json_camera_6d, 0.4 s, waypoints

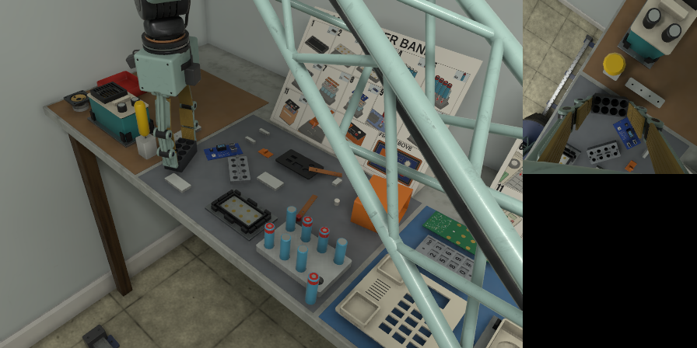R -186 -64 1020, -1 77 64, 31 -60 74, 85. Camera 643, 1 -77 -64
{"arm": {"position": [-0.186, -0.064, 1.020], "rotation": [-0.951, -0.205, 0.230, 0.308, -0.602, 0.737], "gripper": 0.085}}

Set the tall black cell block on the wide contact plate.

{"arm": {"position": [-0.180, -0.068, 1.008], "rotation": [-0.966, -0.177, 0.190, 0.259, -0.611, 0.748], "gripper": 0.074}}
